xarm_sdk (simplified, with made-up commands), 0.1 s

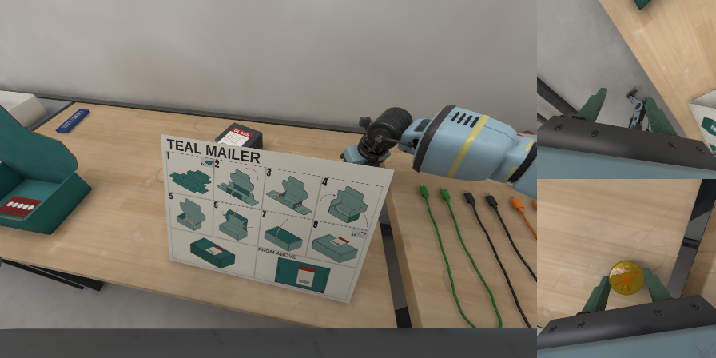R 621 -253 833, 25 7 -97, 25 -97 0, 57. L 282 482 972, 0 0 -100, 50 -87 0, 68. Base. Head 0 50. Camera 188 0 1316, 64 0 -77, 0 -100 0
right.set_servo_cartesian([621.2, -253.1, 832.5, -179.9, -14.9, 14.7])
right.set_gripper_position(441)
left.set_servo_cartesian([282.4, 481.8, 972.3, -179.9, -0.1, 30.1])
left.set_gripper_position(528)
base.move(0.0, 0.0, 0.0)
head.move(0.0, 50.0)

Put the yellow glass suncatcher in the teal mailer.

right.set_servo_cartesian([617.2, -253.1, 885.5, -179.9, -14.8, 14.7])
right.set_gripper_position(412)
left.set_servo_cartesian([281.8, 481.9, 972.3, -179.9, -0.1, 30.1])
base.move(0.0, 0.1, 0.0)
